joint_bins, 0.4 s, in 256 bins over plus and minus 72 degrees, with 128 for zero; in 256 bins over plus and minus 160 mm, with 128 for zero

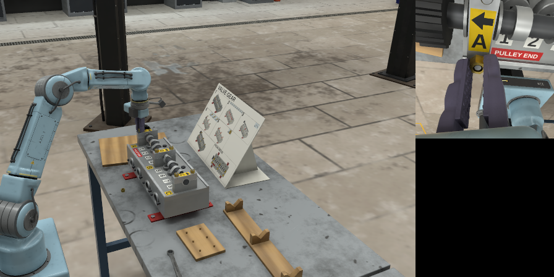R joints -48 33 -33 74 -10 93 147, 552 266 183, -1 -1 -100, 35 -94 0, 12. Torso joints 438. Base. Camera 83 -1295 922, 39 81 -43, 90 -43 1

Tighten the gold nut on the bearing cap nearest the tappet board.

128 128 128 128 128 128 129 79 128 128 128 128
